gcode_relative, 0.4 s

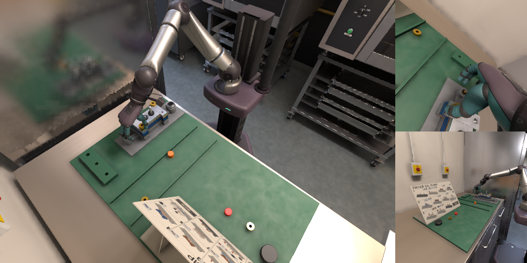R 604 -78 112, 0 0 -100, 100 0 0, 63, tips 23 1 124, 24 79 125, 6 79 125, -10 41 66, -22 39 60. Base. Camera 849 448 817, -47 -38 -79, -65 76 2

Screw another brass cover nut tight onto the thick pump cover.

G91 G1 X-12.9 Y-10.8 Z-0.1 A0.0 B0.0 C0.0 S39.5
M100 (thumb) -0.9 9.7 -0.9
